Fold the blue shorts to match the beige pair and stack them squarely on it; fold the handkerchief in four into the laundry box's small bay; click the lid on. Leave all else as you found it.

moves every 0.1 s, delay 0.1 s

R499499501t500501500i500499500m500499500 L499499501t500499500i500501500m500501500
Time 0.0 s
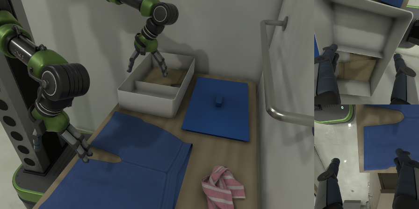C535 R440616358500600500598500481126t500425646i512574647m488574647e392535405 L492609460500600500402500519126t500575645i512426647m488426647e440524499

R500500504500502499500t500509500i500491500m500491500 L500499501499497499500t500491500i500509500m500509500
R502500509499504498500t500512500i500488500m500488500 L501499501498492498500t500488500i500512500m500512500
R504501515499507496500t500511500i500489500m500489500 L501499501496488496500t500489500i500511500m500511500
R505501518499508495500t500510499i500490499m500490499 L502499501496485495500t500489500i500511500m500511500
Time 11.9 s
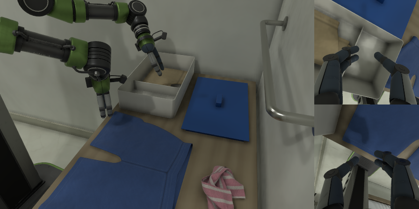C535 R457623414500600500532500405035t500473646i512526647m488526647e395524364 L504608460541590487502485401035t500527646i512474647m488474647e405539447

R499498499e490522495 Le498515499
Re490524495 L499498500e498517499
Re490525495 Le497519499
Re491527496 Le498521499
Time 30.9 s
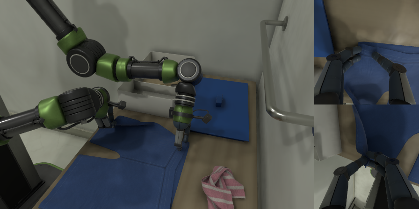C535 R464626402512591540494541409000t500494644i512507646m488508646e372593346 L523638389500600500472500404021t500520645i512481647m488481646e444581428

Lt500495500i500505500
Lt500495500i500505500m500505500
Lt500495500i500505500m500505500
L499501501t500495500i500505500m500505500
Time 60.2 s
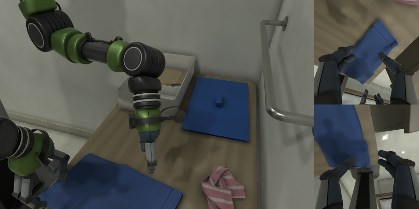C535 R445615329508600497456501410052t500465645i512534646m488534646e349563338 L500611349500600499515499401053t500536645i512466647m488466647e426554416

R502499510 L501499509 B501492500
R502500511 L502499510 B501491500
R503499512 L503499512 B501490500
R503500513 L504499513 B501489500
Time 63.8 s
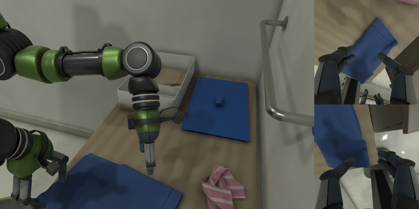C535 R444615328508600497456501410052t500465645i512534646m488534646e349561290 L499610348500600499515499401053t500536645i512466647m488466647e411556380

R502499509 L502499509 B501492500
R502499508 L502499508 B501493500
R501499507 L502499508 B501494500
R501500506 L501499506 B501495500
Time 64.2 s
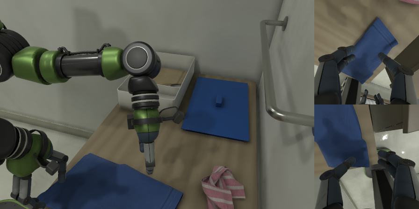C535 R444615328508600498456501410052t500465645i512534646m488534646e349561288 L499610348500600499515499401053t500536645i512466647m488466647e411556378

R501499505 L501499505 B501495500
R500499504 L500499504
R500499502 B500498500
hold
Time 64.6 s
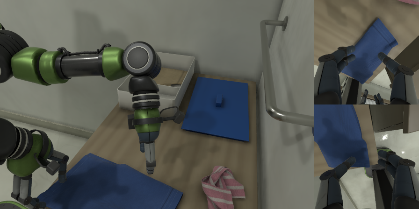C535 R444615328508600498456501410052t500465645i512534646m488534646e350561287 L499610348500600499515499401053t500536645i512466647m488466647e411556377

L499499501
hold
hold
hold
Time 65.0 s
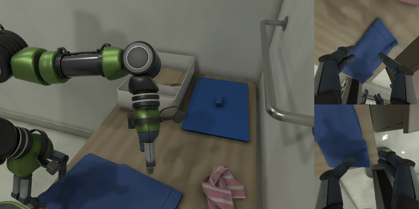C535 R444615328508600498456501410052t500465645i512534646m488534646e350561287 L499610349500600499515499401053t500536645i512466647m488466647e411556377

R501502498501494497500t500503500i500496500m500497500 L498499504500498500500t500496500i500504500m500504500
R503505496501488494500t500509498i500493499m500493499 L496500509500496500500t500491498i500507499m500507499
R505508494501484492500t500503500i500497500m500497500 L495500513500495500500t500497500i500503500m500503500
R505508493501483491500t500510498i500493499m500492499 L495501514500494500500t500490498i500508499m500508499
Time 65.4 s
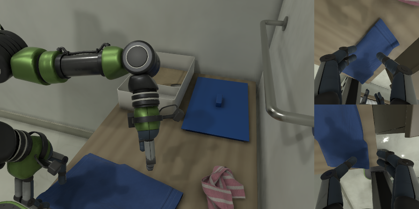C535 R445617327513599500466504406042t500471644i512530646m488530646e349561286 L499611351500600499519499402042t500530645i512470646m488471646e409557378

R505508493502482491500t500498501i500501501m500501501 L495501514500494500500t500502501i500499500m500499500
R506508493502482491500 L494501515500493500500
R506508493502482491500 L494501515501493500500
R506507494500481491500 L494501514501493500500
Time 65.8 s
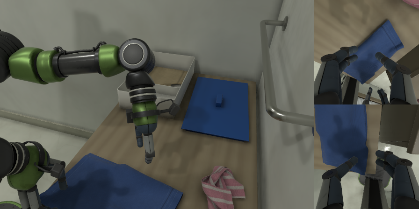C535 R448620325523597506488509401043t500469645i512530647m488530647e349561285 L497611356500600499526499404043t500531645i512470646m488470646e406558379

R503505496496471492500 L494501514500493500500
R501502497491460494500 L494502514500493500500
R500500499487451495500 L494502513500492499500
R500499500485448496500 L494502512501492499500
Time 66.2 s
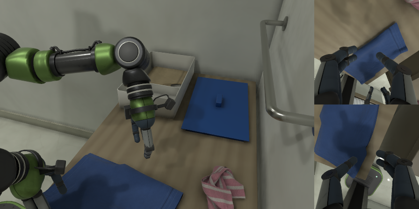C535 R449621324528595509530500405044t500469645i512530647m488530647e354560285 L495612361500600499535499406044t500531645i512470646m488470646e403559380

R499499500485448496500 L493502510501492500500
R499499500485448496500 L492502509500492500500
R499499500485448496500 L491502506500492500500
R499498500484447496500 L491503505500491500500
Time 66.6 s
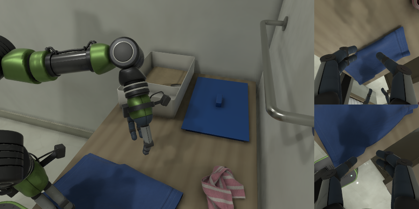C535 R449621324528595509580482443044t500469645i512530647m488530647e364556289 L493613365500600500544500410044t500531645i512470646m488470646e398560381

R499498500484447496500 L491502503500492500500
R499499500484448495500 L491503502500492500500
R499499500485448496500 L490503501500492500500
R499499500485448496500 L491503501500492499500
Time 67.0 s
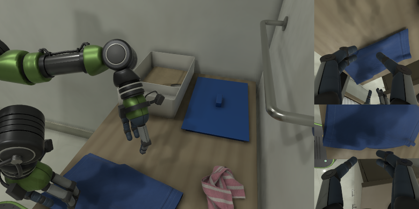C535 R449621324528595509596471505044t500469645i512530647m488530647e369554293 L490615366500600500553500415044t500531645i512470646m488470646e394561381

R499499500484448496500 L490503501500492500500
R498499500484448495500 L491503501501492500500
R498499500484448495500 L491503501501492500500
R498499500485447495500 L491503501500492500500
